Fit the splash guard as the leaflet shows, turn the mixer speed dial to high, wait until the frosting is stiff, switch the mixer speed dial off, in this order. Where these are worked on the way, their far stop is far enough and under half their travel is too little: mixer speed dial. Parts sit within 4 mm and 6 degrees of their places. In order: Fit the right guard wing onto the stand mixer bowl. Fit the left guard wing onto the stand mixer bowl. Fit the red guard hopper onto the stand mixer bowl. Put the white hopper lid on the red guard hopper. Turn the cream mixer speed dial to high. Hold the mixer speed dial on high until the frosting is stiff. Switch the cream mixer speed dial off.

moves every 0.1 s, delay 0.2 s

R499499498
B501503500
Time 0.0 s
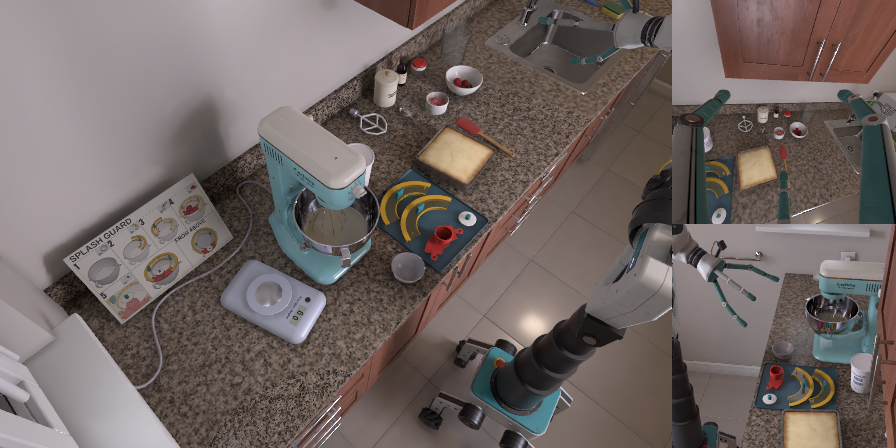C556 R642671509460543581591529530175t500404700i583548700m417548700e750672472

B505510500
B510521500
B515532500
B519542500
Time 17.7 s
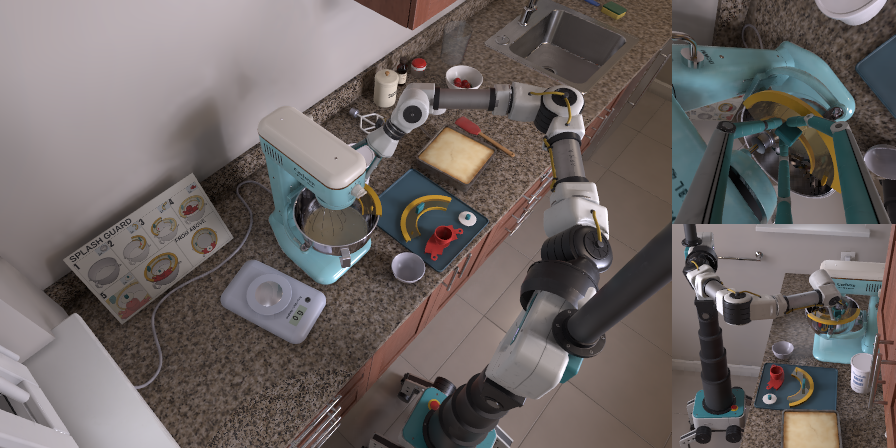C556 R505765462444581485575542449012t500489699i511505699m487507700e634703465

Rt500497500i503502500m498502500
Rt500493500i505504500m496503499
Rt500493500m497502499
Ri503502501
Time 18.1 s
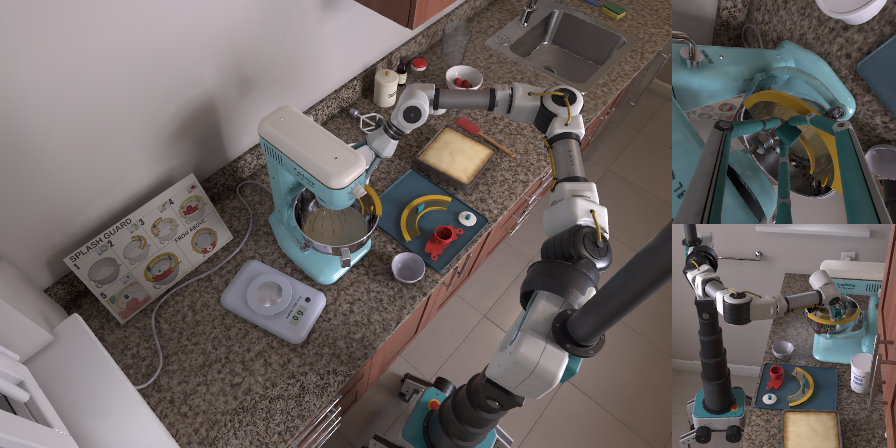C556 R505765462444581485575542449018t500486699i514507698m485509700e634703465

Ri503502501
R501495499i503503502
R503488500i504503502
R507482501
R513477502i501500500
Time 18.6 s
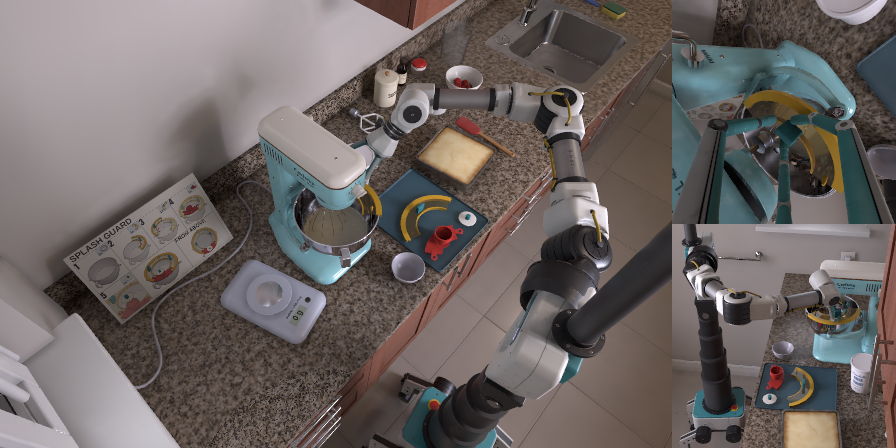C556 R505765462444581485575542449026t500480699i516509699m483510699e634703465

R523476504i499499499
R533474507
R542480510501499496500t500497500i501501500m498501500
R547490511503498491500
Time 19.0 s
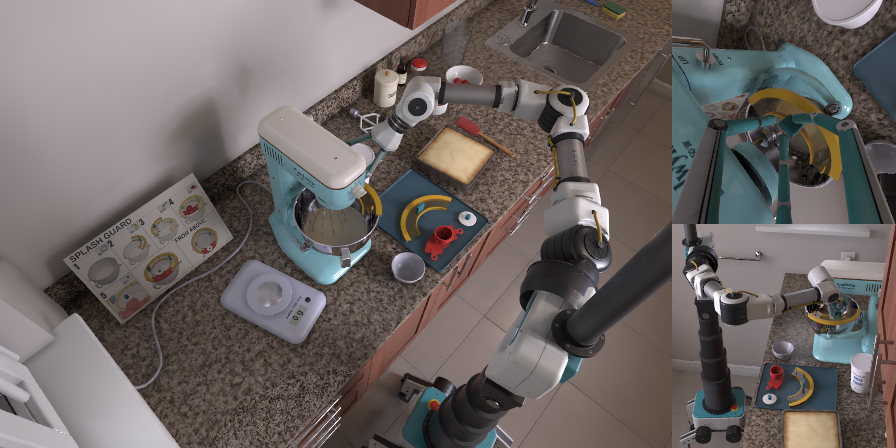C556 R508759463443581485575543449029t500480699i519511700m482510699e638702465

R544504510504497486500e514496496
R537518508505497481500
R532527507506496478500
R528532507506496477500
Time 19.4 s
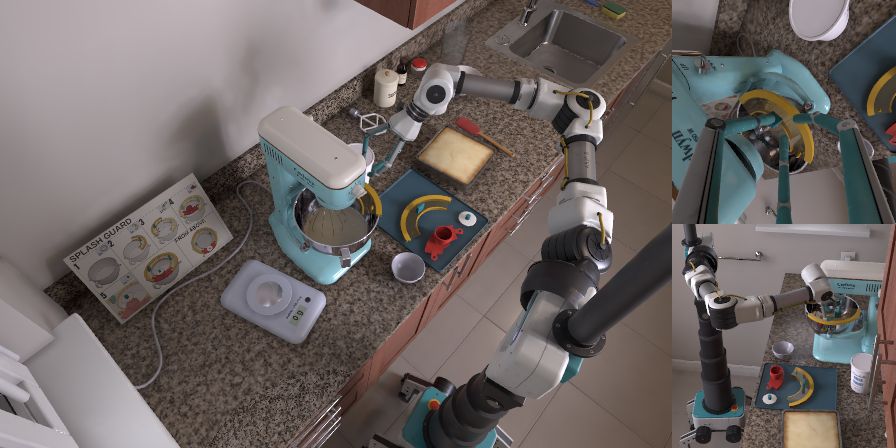C556 R523755467449585486578538451032t500477699i519511700m481511699e647703463

R527533507507496476500
R528533507507496476500
R528532506507496476500
R529532507507496476500
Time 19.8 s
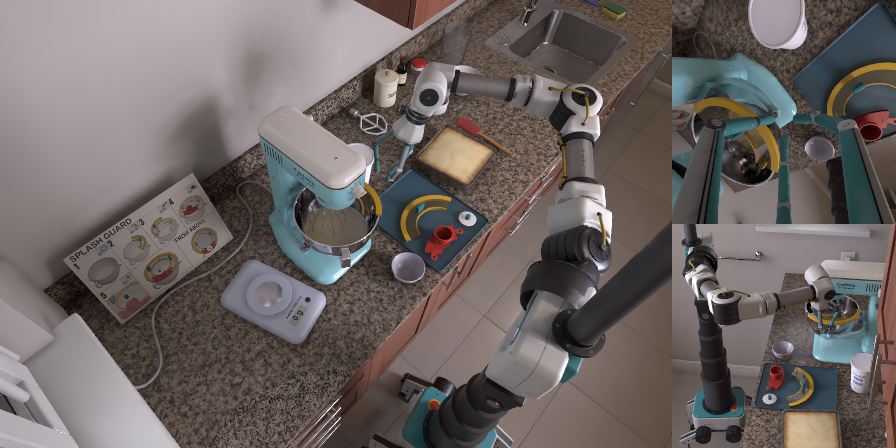C556 R535767471475596490588519457033t500477699i519511700m480511699e640699464

R529531507507496477500
R529532507507496477500
R529533507507496477500
R530535507507496477500
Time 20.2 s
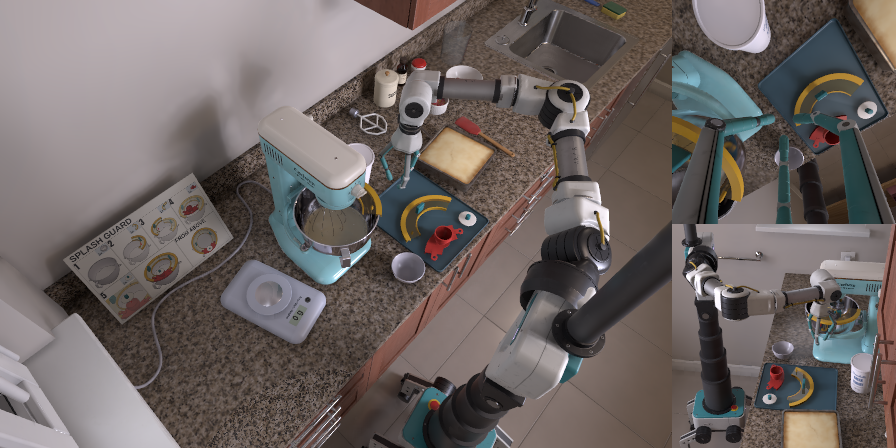C556 R547779474501600497592498462033t500477699i519511700m480511699e633698465

R530537507507496477500e472510503
R530540507506496477500e470514503
R528543506506497479500e470514502
R524545505505497482500
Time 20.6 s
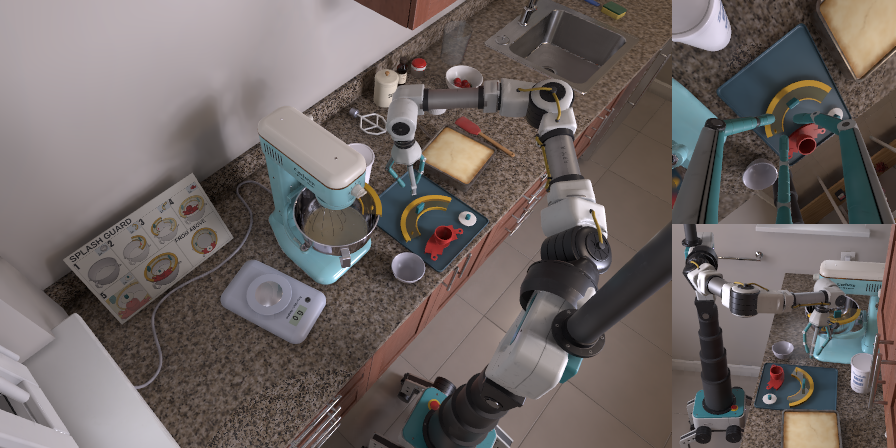C556 R556789477524597503591479465033t500477699i519511700m480511699e626698465

R519542504505497486500
R514537502503498490500e485524502
R509528501e492524502
R505516499
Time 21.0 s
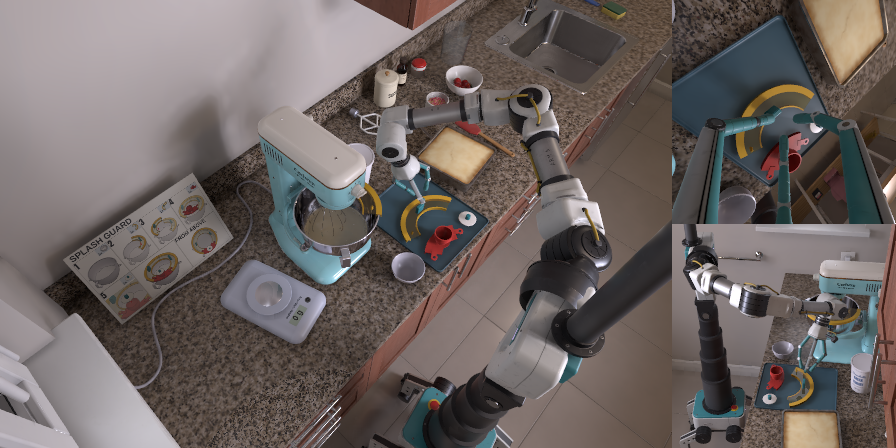C556 R566803479544589510586462466033t500477699i519511700m480511699e616703466

hold
hold
hold
R500506499501499500500t500502500i497498500m502499500
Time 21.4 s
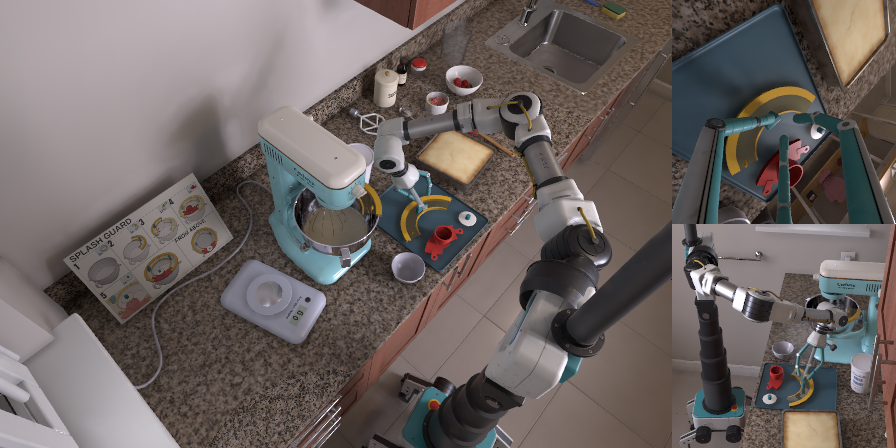C556 R569810480548587511584458466033t500477699i519511700m480511699e614708466

R499514500i496498499m503498499
R499519500t500506498i491495497m508495497
R499520499501500500500t500499500i499500500m500500501
R500519499501500500500t500503499i496498499m503498499
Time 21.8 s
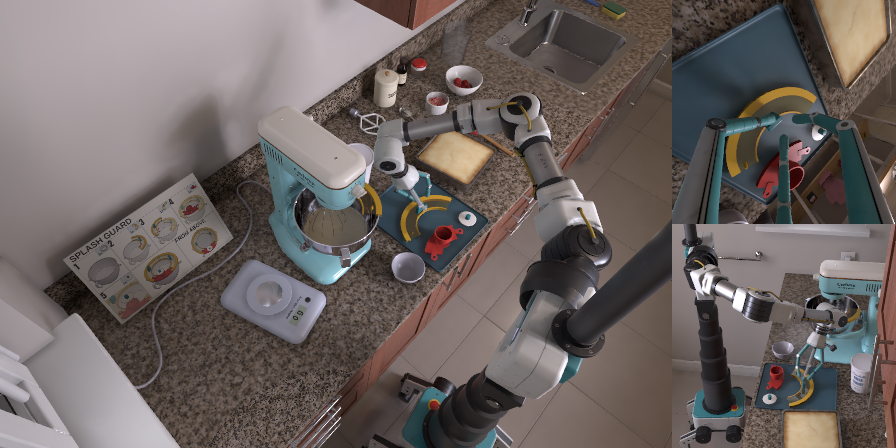C556 R568812480548587512584458467029t500479699i517510700m482510699e614709466

R501518498t500499502i504502502m497502502
R501512498t500501500i499499499m503499499
Rt500505499i494496498m508496498
Rt500500501i502501500m499501500
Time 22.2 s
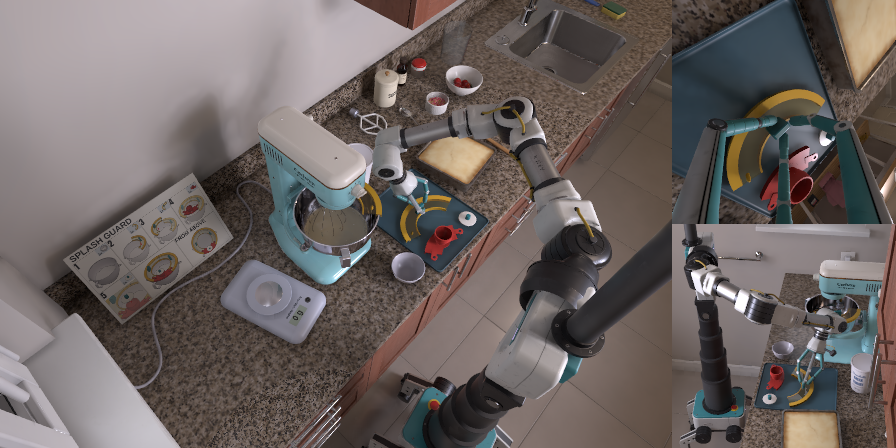C556 R568818481548587513584458466022t500481699i513508698m485508698e611712466

Rt500500501i501500502m499500502
Rt500502501i500500502m500499502
Rt500506500m503498501
Ri495497500m505497500
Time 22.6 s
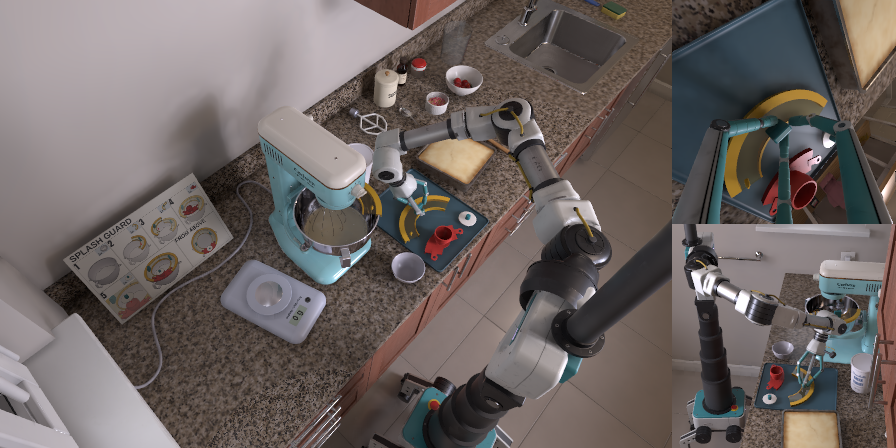C556 R568820480548587513584458466021t500482700i514508699m486508699e611713466

Rt500505500i496497500m505497500
Rt500500499i496497500m501499500
Rt500503499i497498499m504498498
Rt500508497i492496496m509494496
R500498499t500511497i490495495m512493495
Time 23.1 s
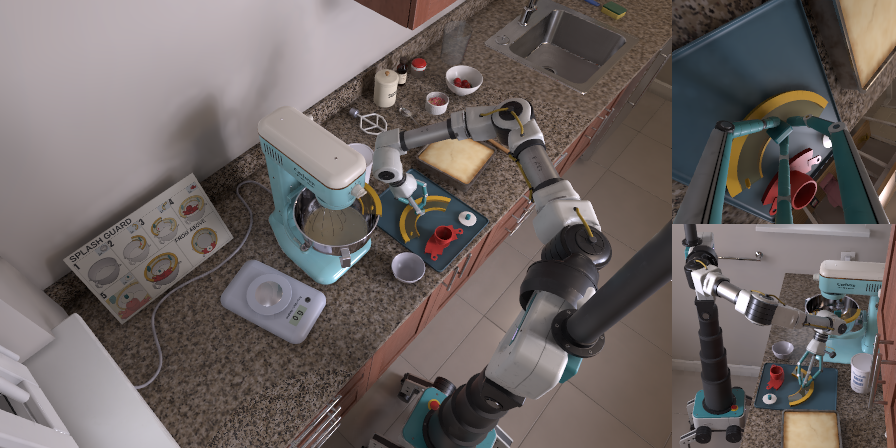C556 R568820480548587513584458466013t500486700i510505700m489507701e611713466

R500495499t500509497
R500490499m511492495
R500486498
R500482498
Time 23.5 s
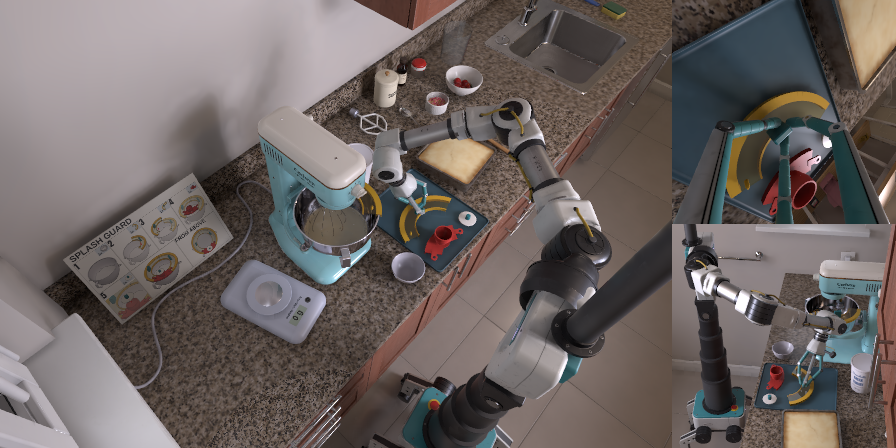C556 R568820481548587513584458466009t500489699i508505699m490507700e611713466

R500475498
R500468498
R500467498
R501471498
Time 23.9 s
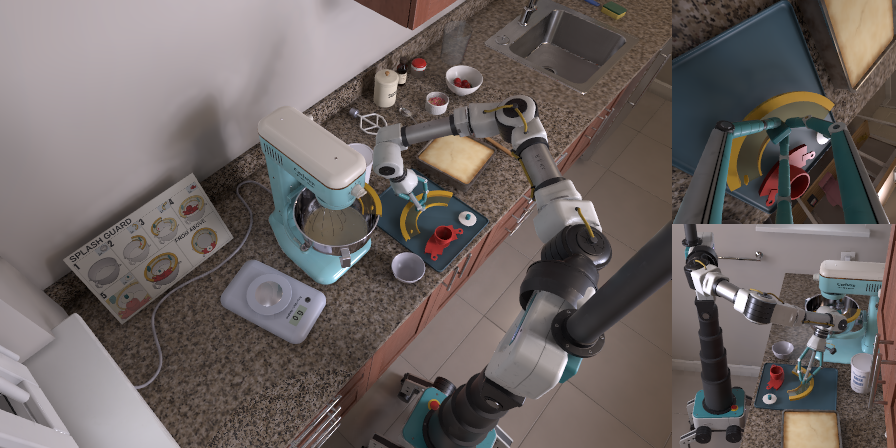C556 R568814481548587513584458466009t500488699i508505699m490506700e613711466

R501480498
hold
hold
hold
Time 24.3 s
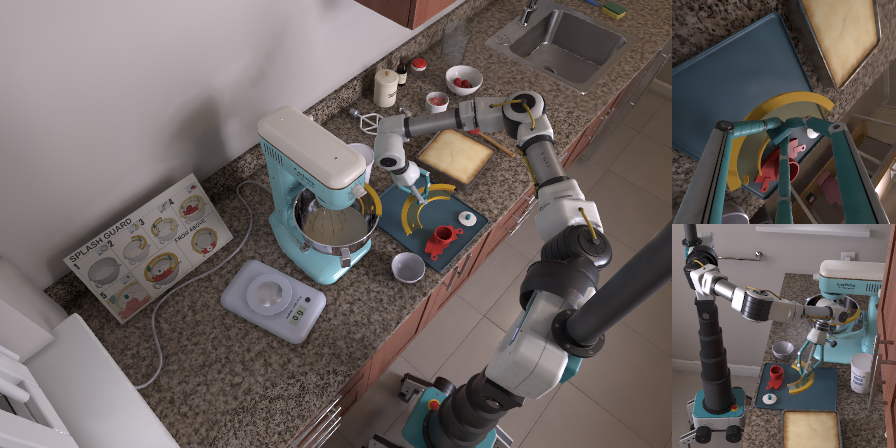C556 R568806480548587513585458466009t500488699i508505699m490506699e615707466

hold
R501490492500497500500i492496497m511491495e504495500
R502480485499493501500e509488499
R504465475499487502500
R506454466498483502500
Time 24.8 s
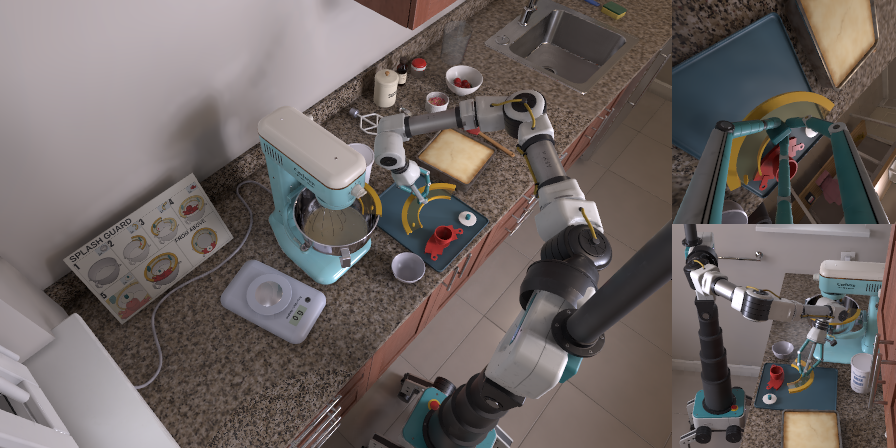C556 R568804480548587513585458468009t500488699i508505699m490506699e616707466

R507445460497479503500
R507441457497477503500
R507439456497477503500
R507438456497477502500
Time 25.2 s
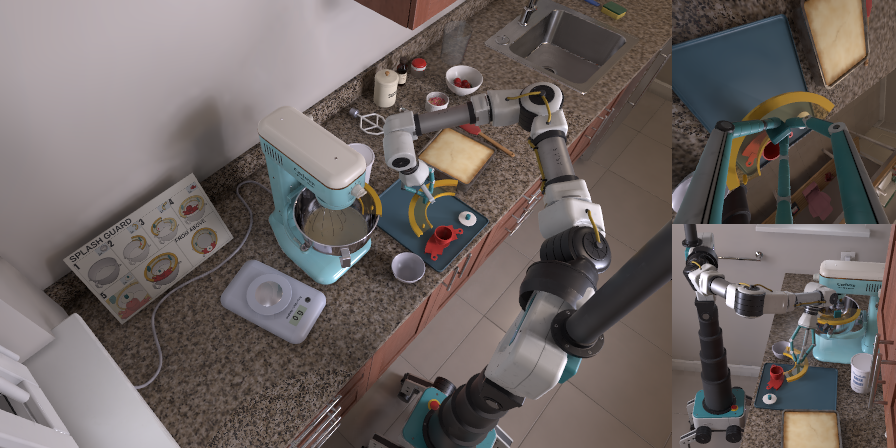C556 R569790470542589520591461486009t500488699i508505699m490506699e622700466

R504440454497476502500e515479494
R499443451497476502500
R491449447497476502500i493496497
R483456444498477501500
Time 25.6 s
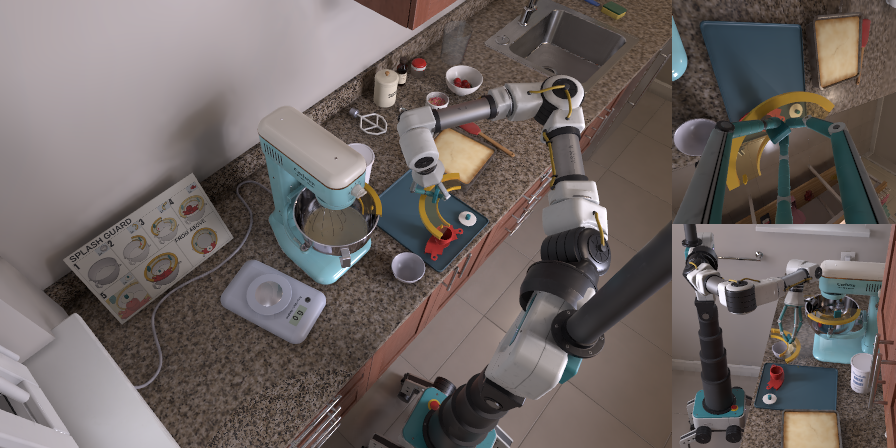C556 R570771456532591528593464512009t500488699i508505699m490506699e630694464

R474465442498478500500e467466490
R466474441498479500500e457460485
R460483441499481500500e447462481
R456490442499483500500e442470480
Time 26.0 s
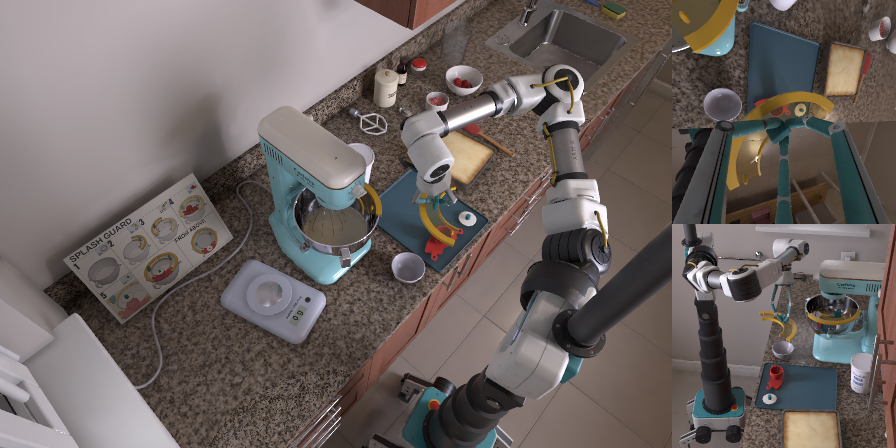C556 R562756437521592533586466539009t500488699i508505698m490506699e620681460

R453495444499485500500i494496498e439478478
R451497445499485500500e439484476
R451498445499485500500e439488473
R451498445499485500500e441491470
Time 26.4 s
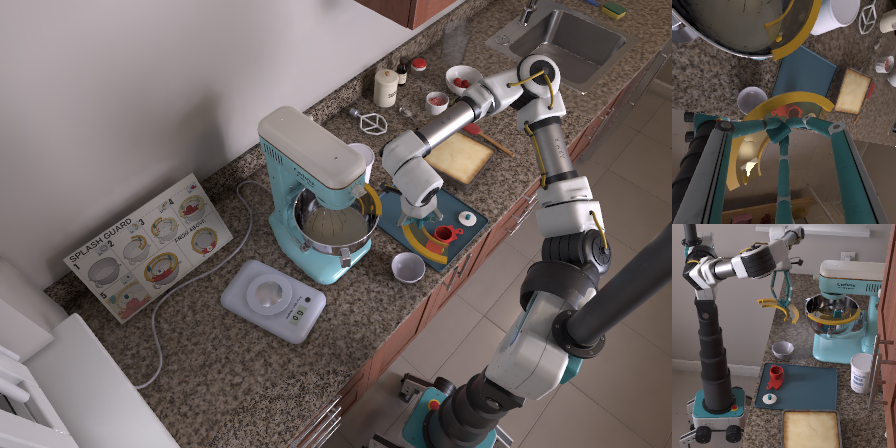C556 R546754420515592536577466554009t500488699i508504699m490506699e599671452

R450499446499485501500e443493468
R448499449500486501500e446495466
R444499454500487500500e448499464
R440499461501488500500e451502463
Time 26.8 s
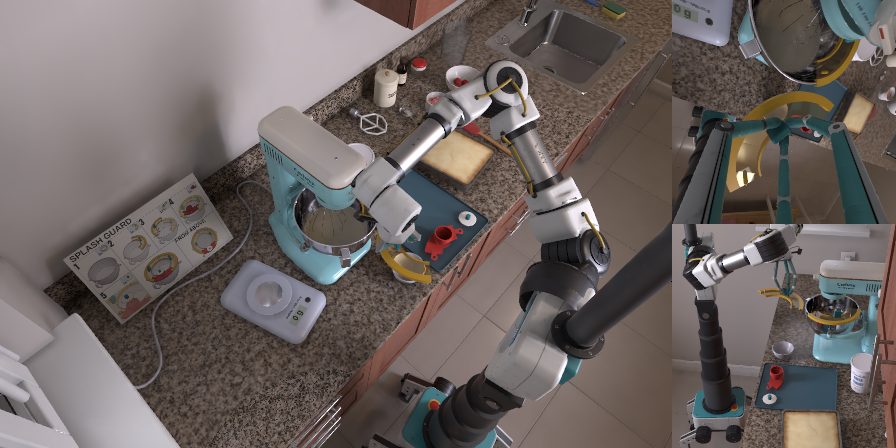C556 R530754403509592538567466566009t500488699i508504699m490506699e578668441

R435500471501490499500e455506465
R432500481502491499500
R429500492502494498500
R429501501503496498500
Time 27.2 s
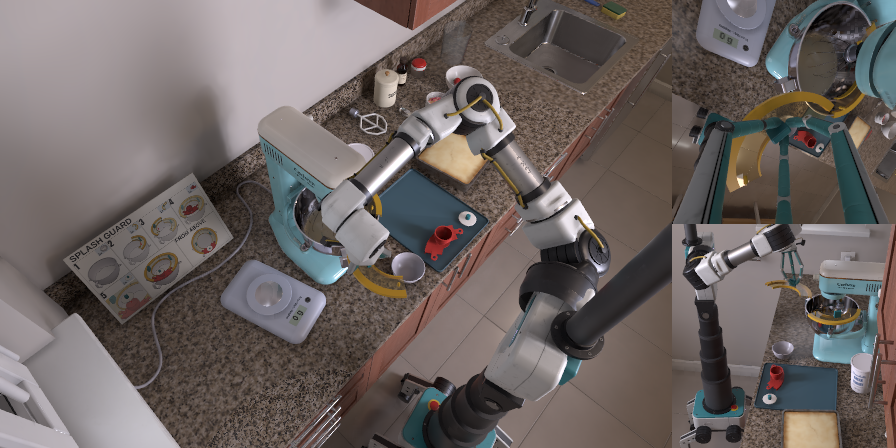C556 R511754393506592540559465573009t500488699i508504699m490506699e565668432

R429501509503497498500
R430502515504498498500t499508497i494497498m510491495
R436502523505498497500
R444502531506498497500
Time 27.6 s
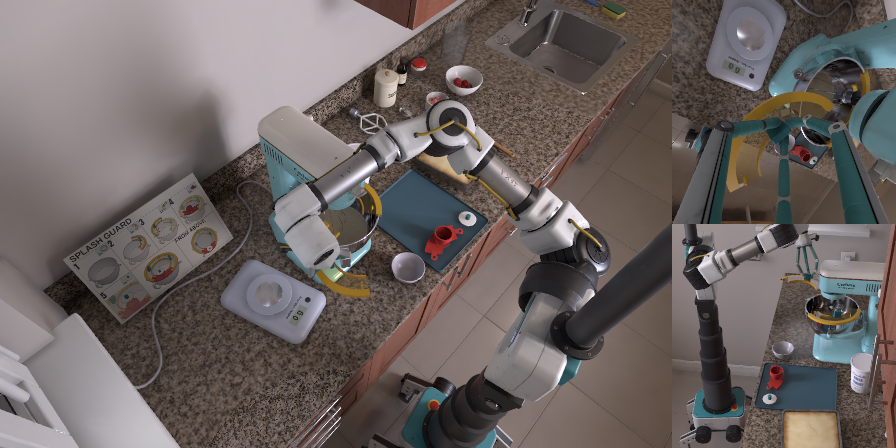C556 R488754394508590542554461574009t500488699i508504699m490506699e552673420

R457502541507499496500
R470502549507499495500
R482503553508499495500
R491504551507499495500
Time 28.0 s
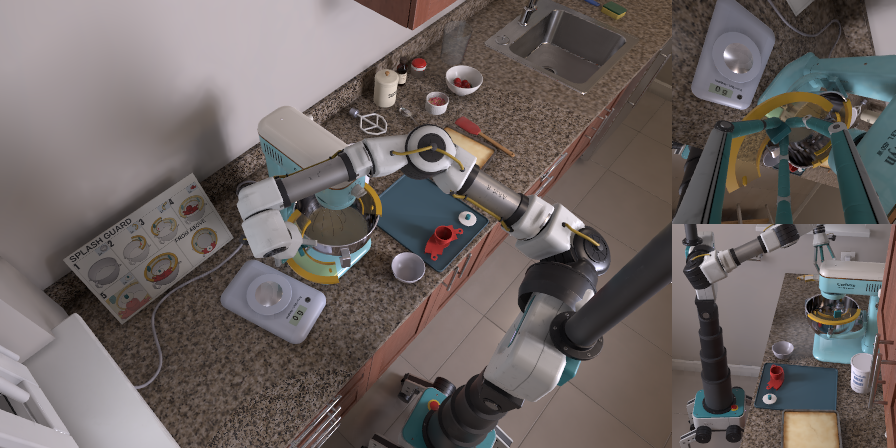C556 R471755405512587548551454572009t500488699i508504699m490506699e543680410

R500504544506500496500
R508504536505500496500
R514505528504500497500
R516505522
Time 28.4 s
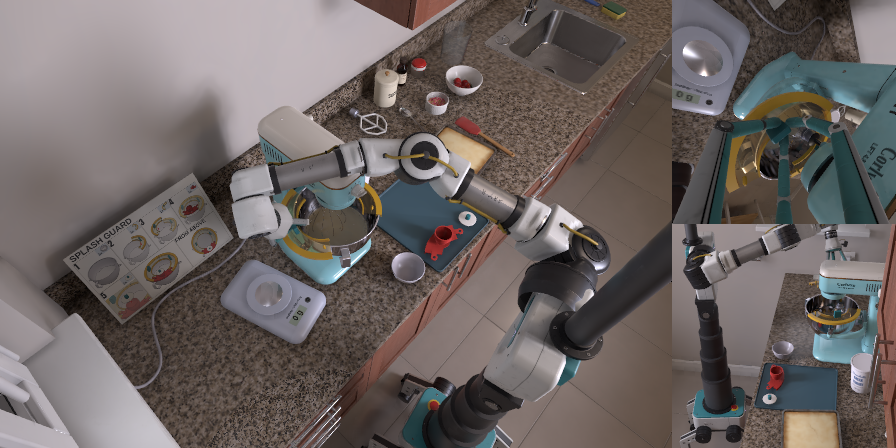C556 R468756422517583553548446569009t500488699i508504699m490506699e541684410

R513503513502500499500
hold
hold
hold
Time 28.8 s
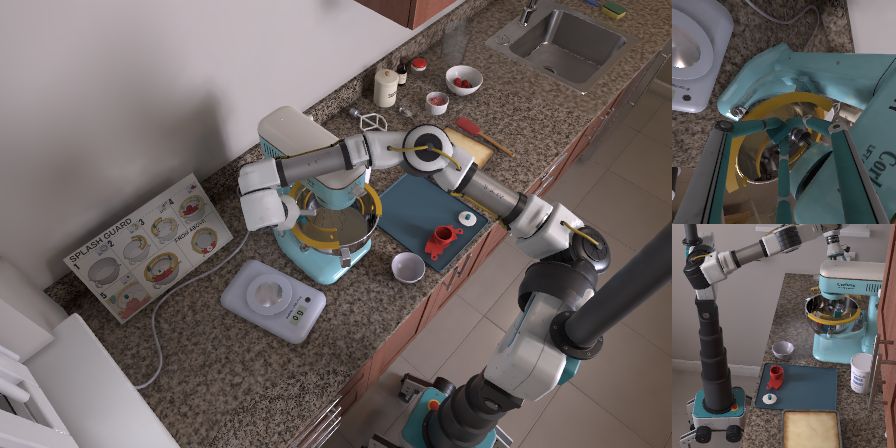C556 R473758430518581556546443568009t500488699i508504699m490506699e543683415

R500499498
hold
hold
hold
hold
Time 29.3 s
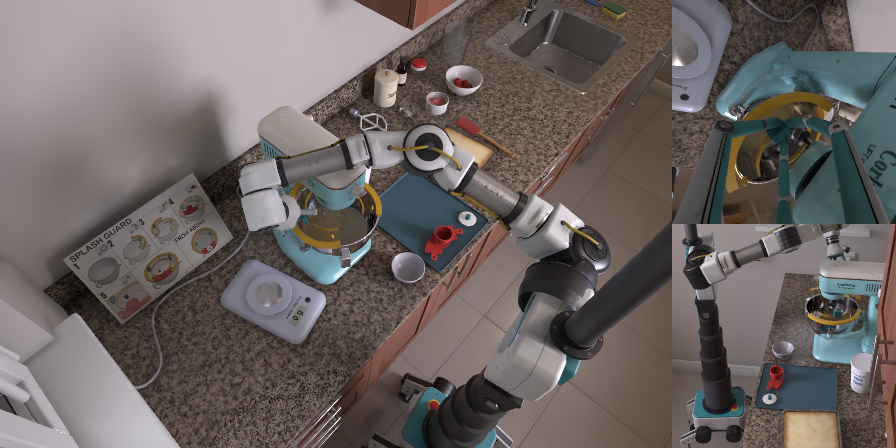C556 R473758430519581556546442567009t500488699i508504699m490506699e544683415

R501500498
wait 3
R504500503501499502500
R508501506501497503500
R509504506
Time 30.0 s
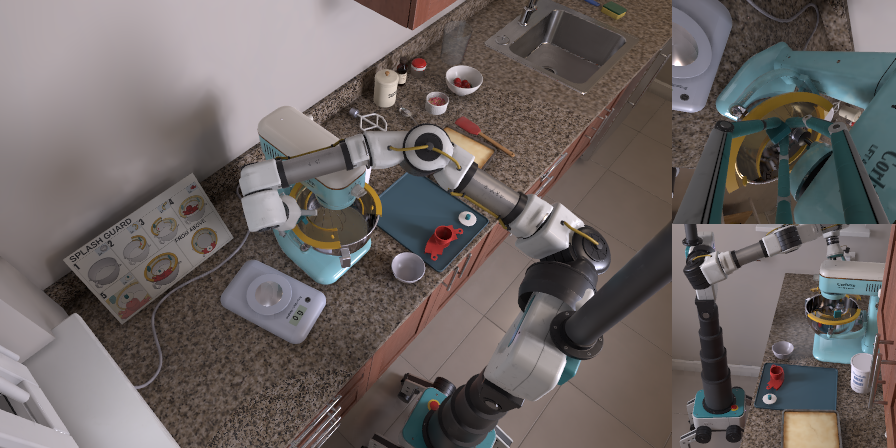C556 R473759430519581556546442567009t500488699i508504699m490506699e544684415

R507506504501498502500
R504508501
R502509500
R503508501
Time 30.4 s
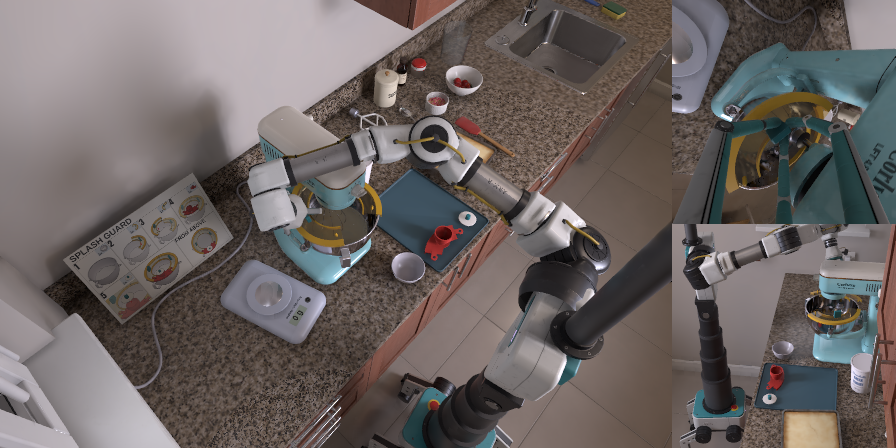C556 R475761432514580558546443568009t500488699i508504699m490506699e547682420

R503507501e500502501
R504507502
R503506501
R502504500
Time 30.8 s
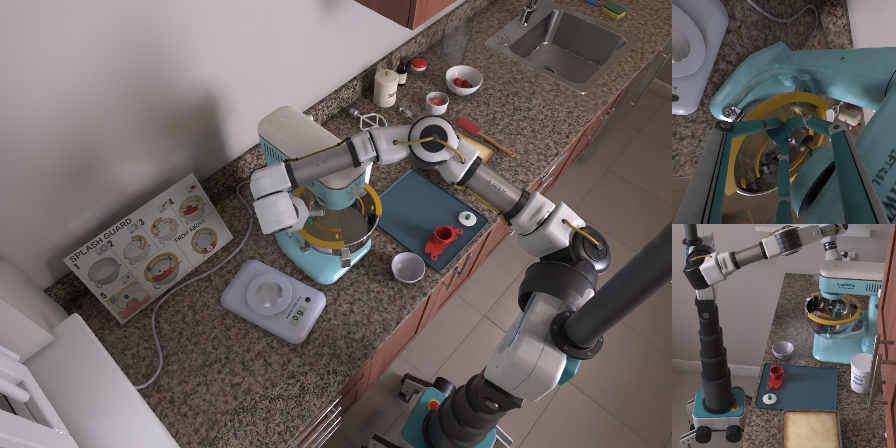C556 R476764433514580558546443568009t500489699i508505699m489506699e547683420

hold
R501501499
hold
hold
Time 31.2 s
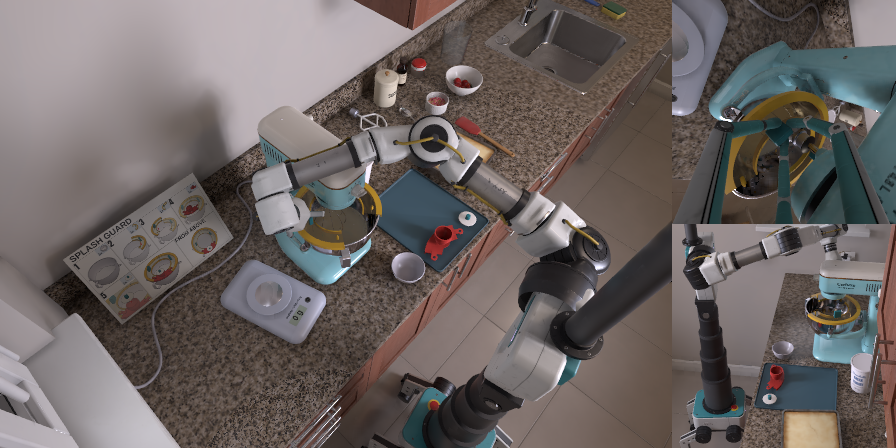C556 R476765433514581558546443568010t500489698i507506699m489507700e547683421

R501500499t500503499i498497499m506494497
Rt500499500i500499500m500499500
Ri501500500m499500500
Rt500498500i502501500m499501500
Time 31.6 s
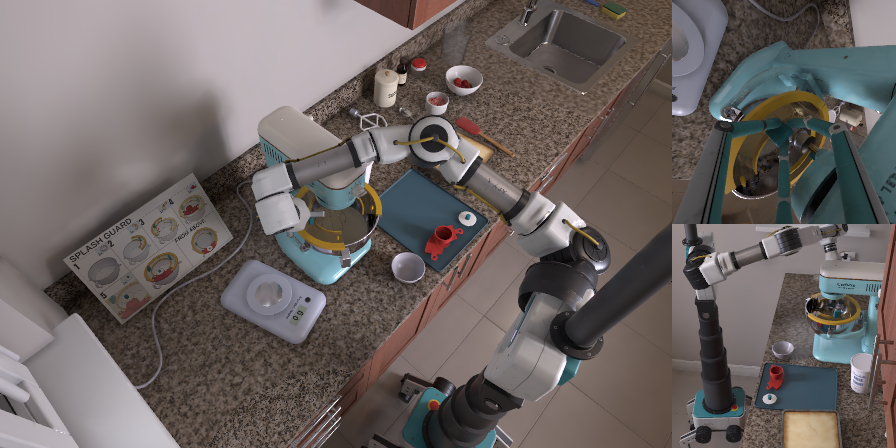C556 R476765433514581558546443568010t500489698i508506699m488507700e547683421

Rt500498500i502501500m498501500
Rt500497500i503502500m498501500
Rt500492501i507504500m495502500
Ri507503500m496502499
hold
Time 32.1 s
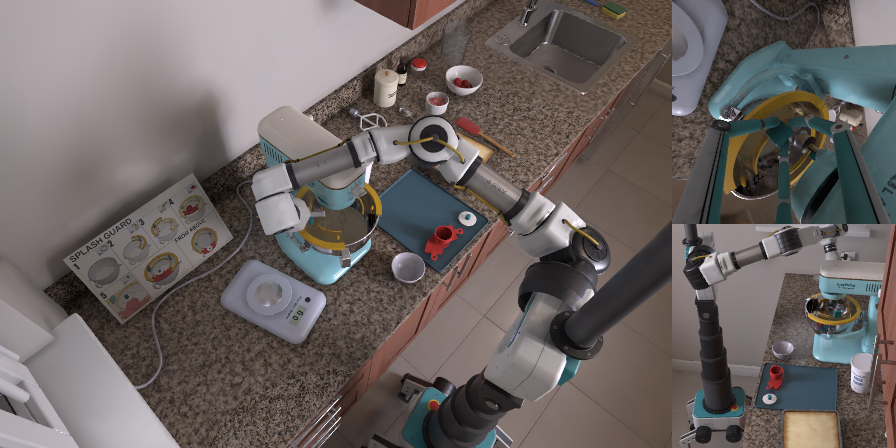C556 R476765434515580558546443568017t500485698i511508699m485509700e547683421

Rt500494502
R499496497t500493502i501500500
R499489495t500492502
R497483491
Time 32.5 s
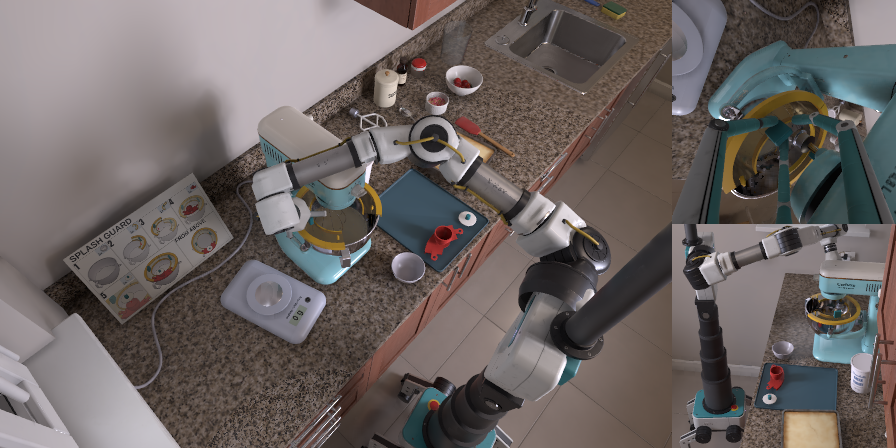C556 R477765434515580558546443568026t500483698i517511699m482510699e547683421

R496478485t500495501
R494475476t500502500
R493474465t500504499m501500500
R496474456500503500500
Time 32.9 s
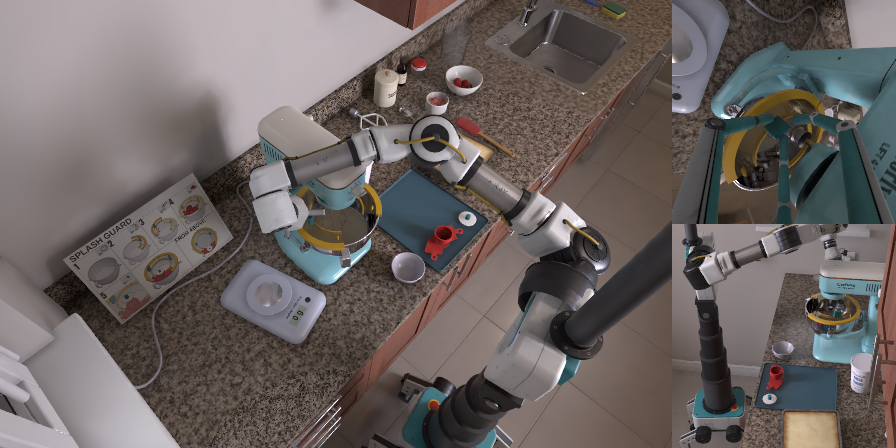C556 R475760431515580558546443568032t500475700i517511699m482511699e547681419

R502475450499507501500
R513478449499512502500t500501500
R524483451498517503500e499487484
R532486455498521504500e503483489
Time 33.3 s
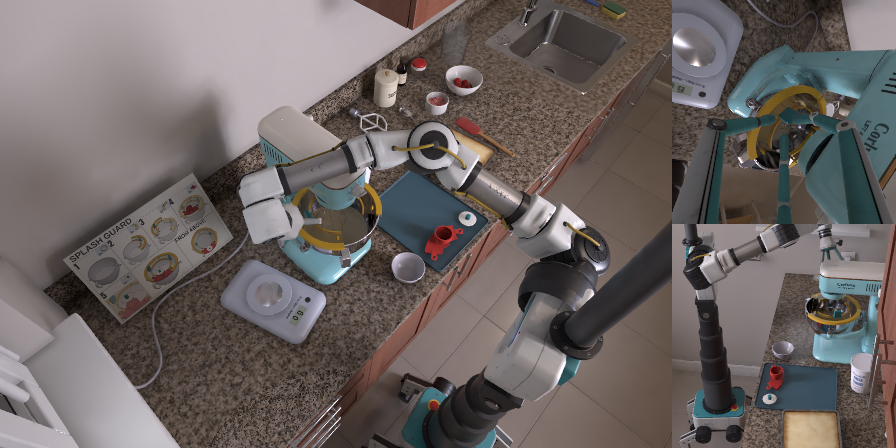C556 R474752418516581556549444566029t500479699i517511699m483510699e544678412

R536488458497523504500e506482493
R537490460497523504500e509480495
R537491461496523504500e510481498
R534491464496522504500
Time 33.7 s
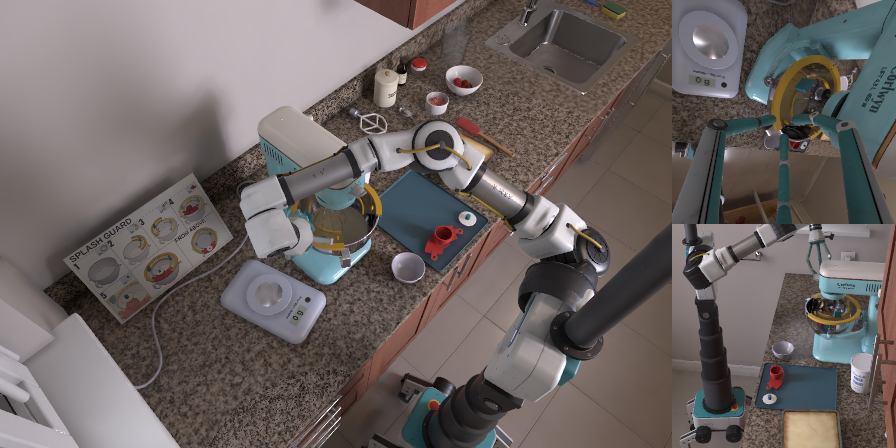C556 R485748403524583550566448555028t500479699i517511699m483510699e545673408

R530492468497519503500
R522494477498514502500
R513497486
hold
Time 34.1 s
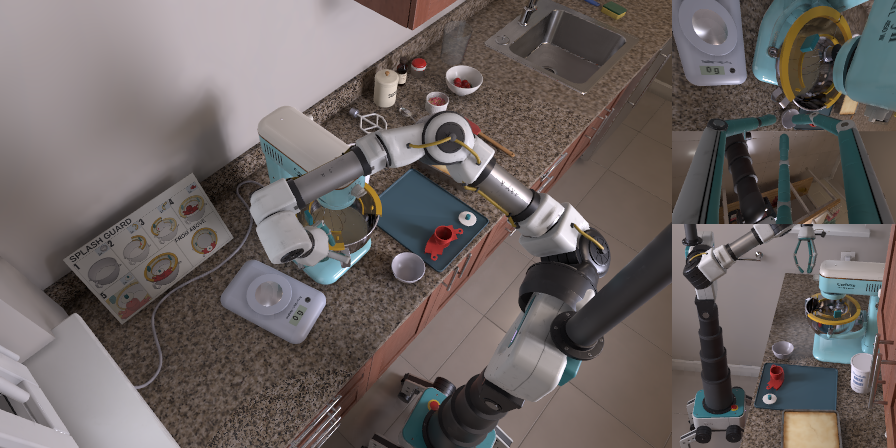C556 R496746391530586541579453540028t500479699i517511699m483510699e548667408

hold
hold
hold
hold
B495495497
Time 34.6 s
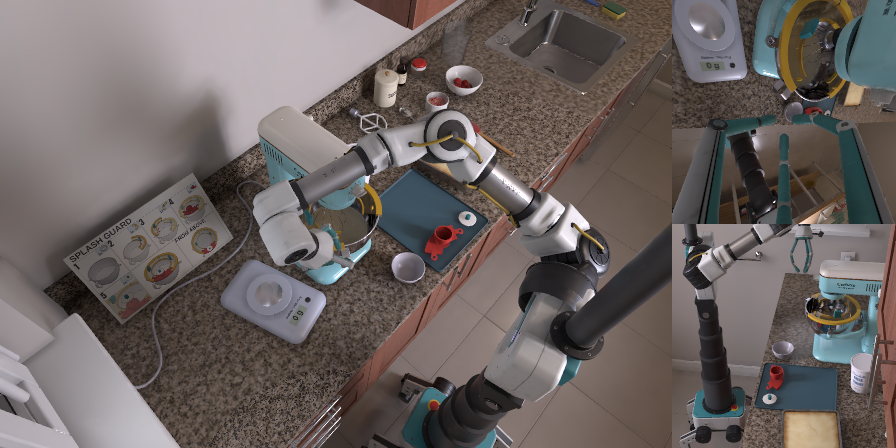C556 R498745389532587538581454536028t500479699i517511699m483510699e549666408

B486486491
R503498499 B476476484
B467467479
B461461475
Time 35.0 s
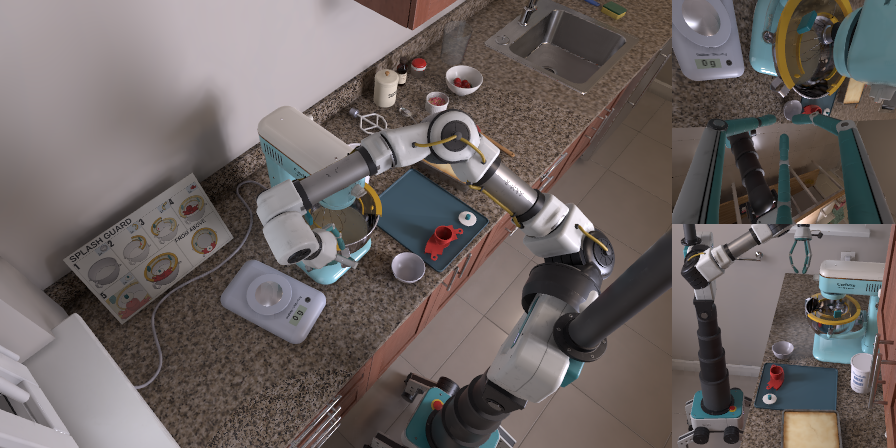C556 R502746390533586538581453535028t500479699i517511699m483510699e553666409

B457457472
B455456471
B456458472
B460463475
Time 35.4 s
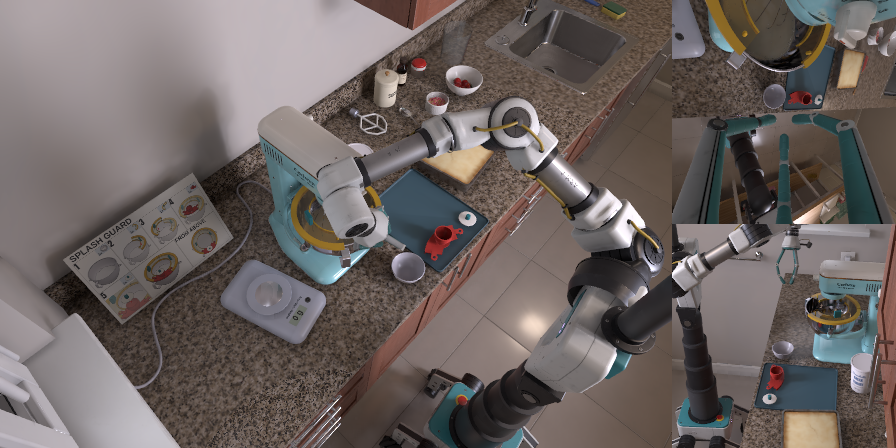C556 R537745404536587535584454528028t500479699i517511699m483510699e590666418

B467469479
B476477484
B486486490
hold
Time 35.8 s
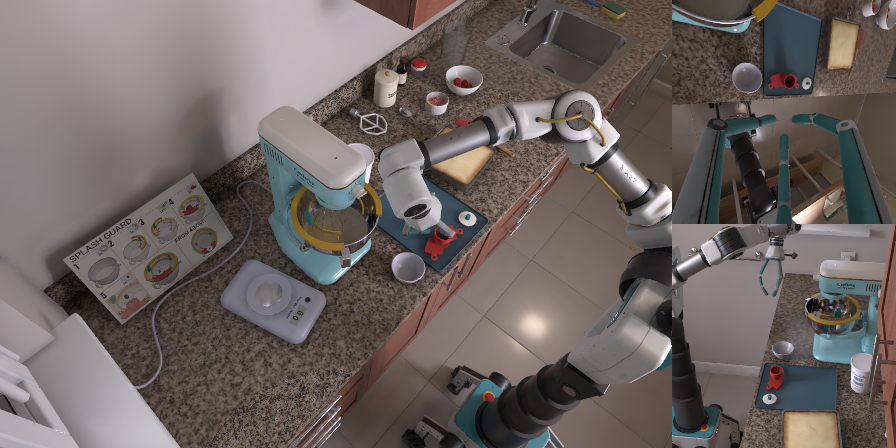C556 R562745411537587532586454523028t500479699i517511699m483510699e614667420

hold
hold
hold
hold
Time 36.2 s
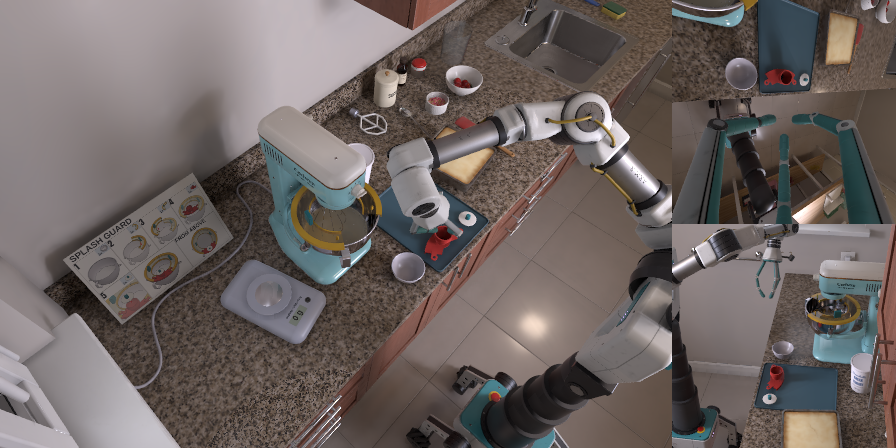C556 R563745410538587532586454522028t500479699i517511699m483510699e616667419

hold
hold
hold
hold
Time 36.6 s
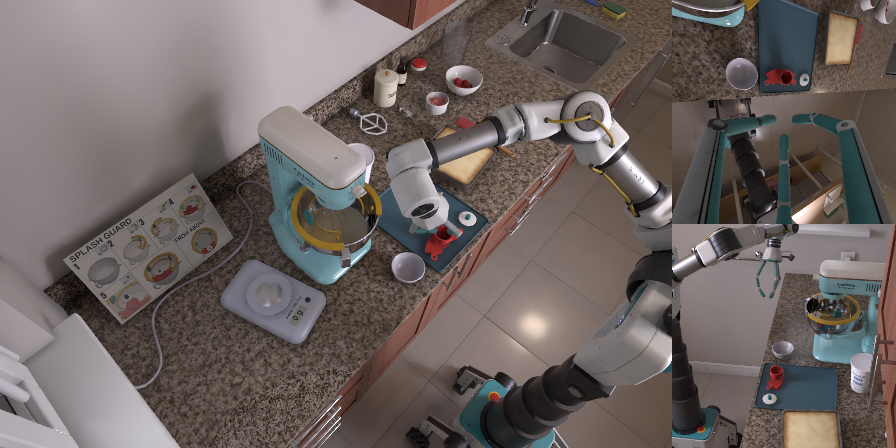C556 R563745411538587532586454522028t500479699i517511699m483510699e617667421

hold
R502507504500505501500t500498500i502501500m498501500
R505516510499510502500t500492500i507504500m493504500
R509527519498516504500t500487500i512506500m488506500
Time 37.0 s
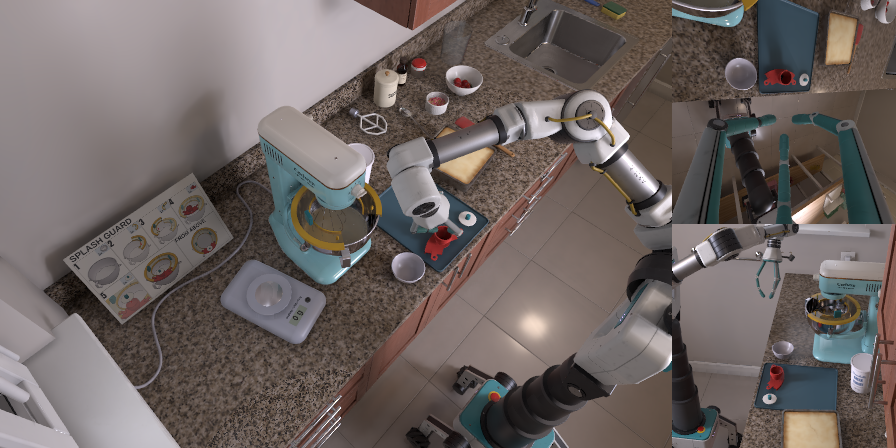C556 R564745411538587532586454522028t500479699i517511699m483510699e617666421

R511533524497519505500t500484500i515508500m485508500
R512537527497522505500t500484500i515508500m485508500
R513538528497523505500
R513538528497524506500i505503500
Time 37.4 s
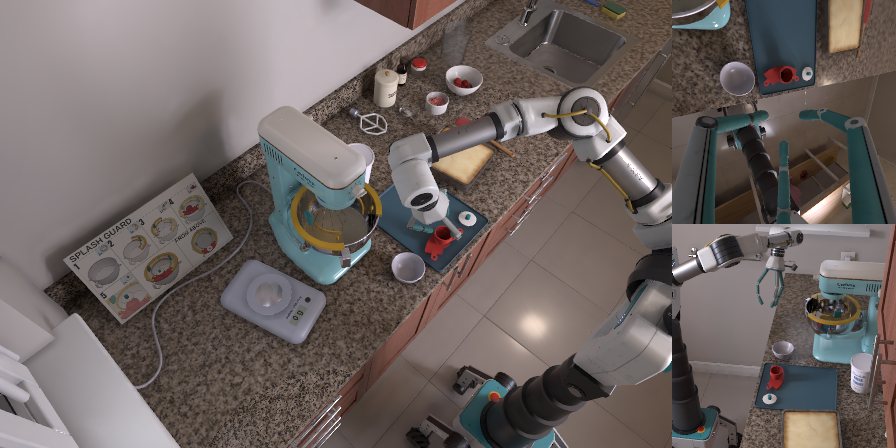C556 R566754416539589524590458508059t500464699i531518699m469518699e620670427

R514537529497524506500
R515536529497523506500
R515535530497523506500
R515535530497523506500e528519529
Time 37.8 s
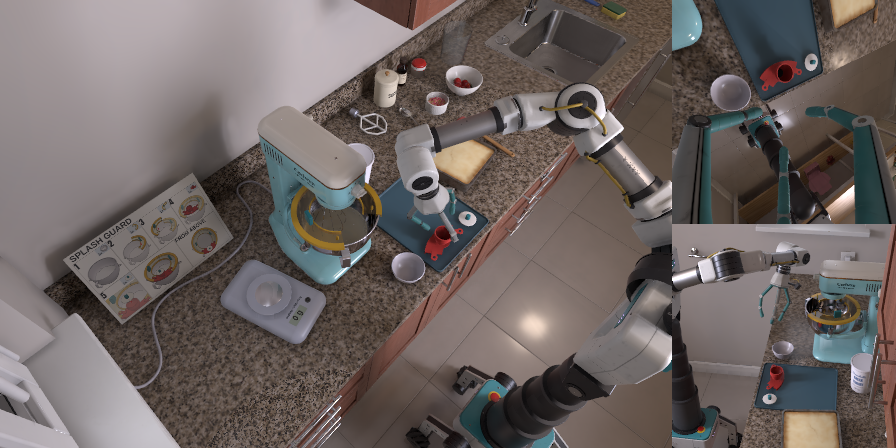C556 R571768426538592509592464482076t500456699i538522699m462522699e628679441

R515534531497524506500
R516536530497524506500
R516537531497524506500
R516541531497523506500
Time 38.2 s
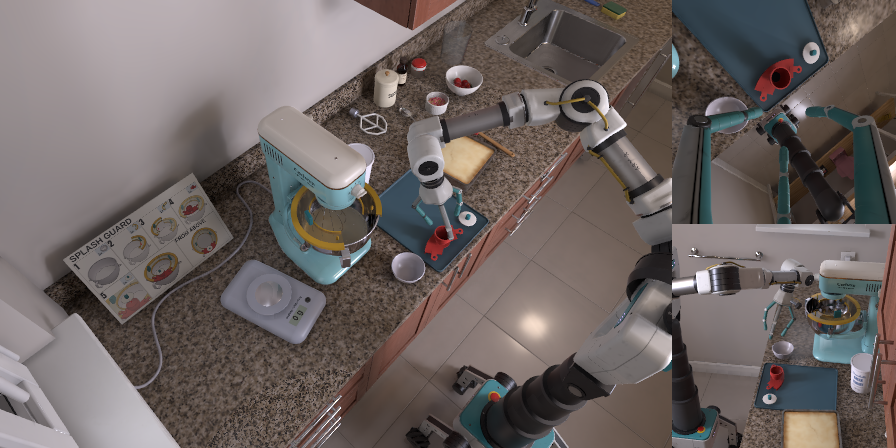C556 R575779435533594497587468462076t500456699i538522699m462522699e635683448

R515543530497522505500e532538526
R513545526497520505500e529540523
R511545521498516504500
R509541515499512503500
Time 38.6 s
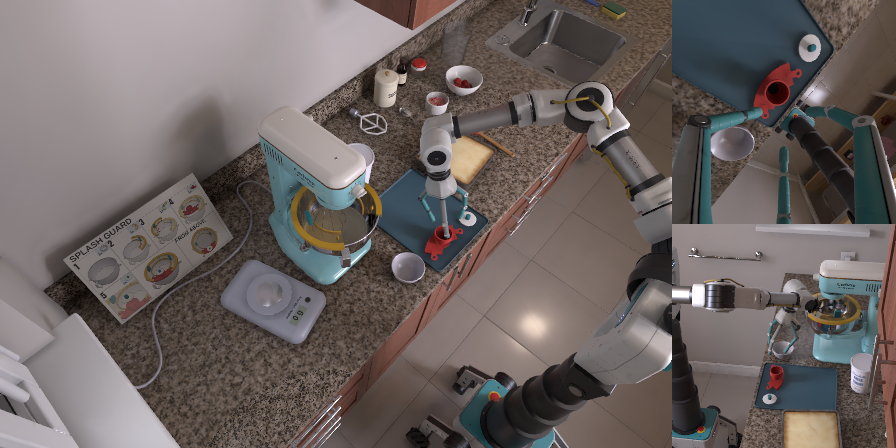C556 R580792444525596486577472442076t500456699i538522699m462522699e645692456

R506534509499508502500
R503522504
hold
hold
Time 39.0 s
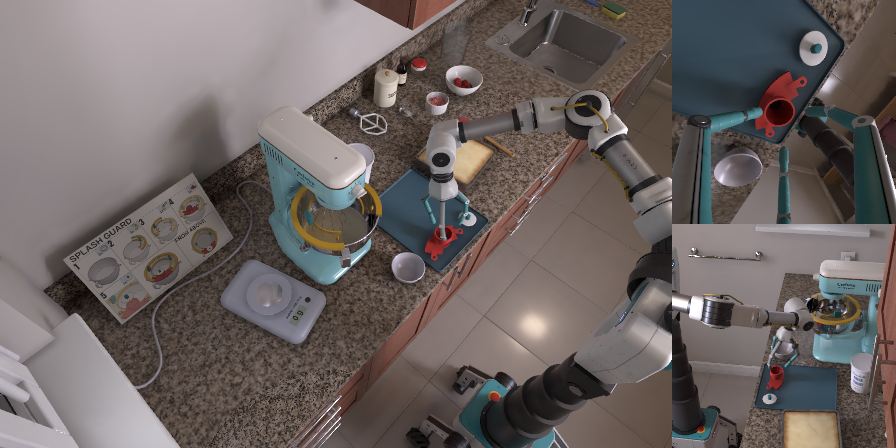C556 R582806450520596481569472433076t500456699i538522699m462522699e651704461

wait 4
R501498499
R501498500
hold
hold
